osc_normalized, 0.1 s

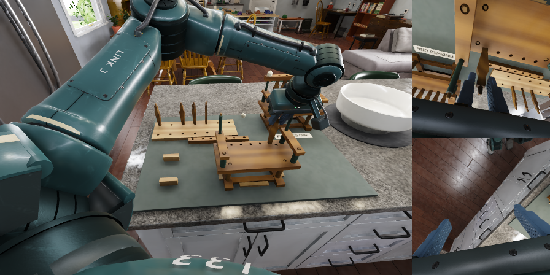R 337 -333 407, 0 0 -100, 0 100 0, 110. L 569 130 197, 33 28 -90, -65 76 0, 21. Base. Head 36 41. Camera 98 50 501, 61 44 -65, 59 -81 0

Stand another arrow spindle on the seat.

[0.000, 0.000, 0.000, 0.000, 0.000, 0.000, -1.00, 0.001, -0.001, 0.004, 0.000, 0.000, 0.000, 0.51, 0.000, 0.000, 0.000, 0.000, 0.000]
